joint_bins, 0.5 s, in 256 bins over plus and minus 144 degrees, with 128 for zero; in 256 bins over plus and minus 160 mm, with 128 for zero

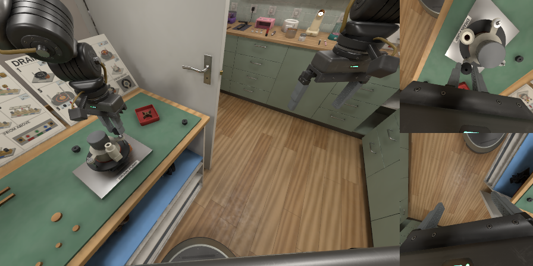R joints -29 140 53 117 -77 42 157, 424 -318 1125, 0 0 -100, 0 100 0, 110. L joints 128 32 -118 116 -71 26 156, 475 243 1014, 0 0 -100, 24 97 0, 25. Torso joints 666. Camera 129 -5 1361, 67 -4 -74, -6 -100 0

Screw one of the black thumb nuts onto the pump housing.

128 128 128 128 128 128 128 255 127 128 128 129 128 127 128 44 128
